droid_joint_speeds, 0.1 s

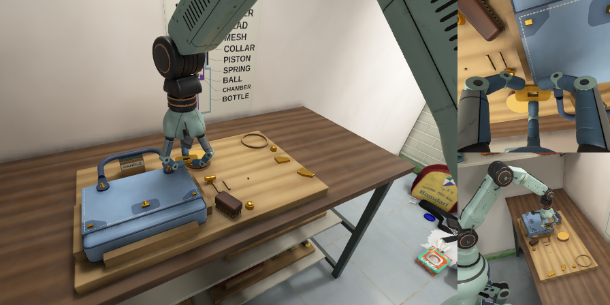R joints -17 25 97 -4 47 -28, 471 146 111, 0 0 -100, 68 74 0, 31, tips 0 -23 131, 16 6 131, -27 15 132. Torso joints 201. Base. Camera 12 278 462, 73 -40 -56, -45 -89 4

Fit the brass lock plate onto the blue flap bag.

[-0.44, -0.15, 0.18, -0.05, 0.07, 0.10, 0.88, 0.000, 0.000, 0.000, 0.000, 0.000, 0.000, 0.000, 0.000, 0.000, 0.000, 0.000, 0.000, 0.00]
